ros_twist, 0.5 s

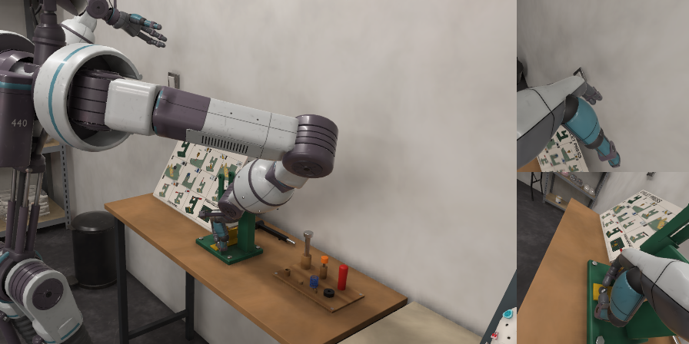R 502 -180 22, 7 3 -100, 62 78 7, 9, tips 24 36 132, 26 76 135, 9 55 83. L 756 337 645, 48 -84 -27, -71 -55 44, 119, tips 21 14 152, 30 -130 154, 6 -130 154. Base. Camera -735 -1159 837, 78 53 -33, 57 -82 5

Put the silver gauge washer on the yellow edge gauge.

right_twist: {linear: {x: 0.000, y: 0.000, z: 0.000}, angular: {x: 0.00, y: 0.00, z: 0.00}}
right_gripper: {position: 0.017}
right_thumb: {thumb_x: 0.002, thumb_y: -0.003, thumb_z: 0.000}
right_index: {index_x: 0.000, index_y: 0.003, index_z: -0.001}
right_middle: {middle_x: 0.000, middle_y: -0.002, middle_z: 0.018}
left_twist: {linear: {x: 0.000, y: 0.000, z: 0.000}, angular: {x: 0.00, y: 0.00, z: 0.00}}
left_gripper: {position: 0.119}
left_thumb: {thumb_x: 0.000, thumb_y: 0.000, thumb_z: 0.000}
left_index: {index_x: 0.000, index_y: 0.000, index_z: 0.000}
left_middle: {middle_x: 0.000, middle_y: 0.000, middle_z: 0.000}
cmd_vel: {linear: {x: 0.000, y: 0.000}, angular: {z: 0.000}}
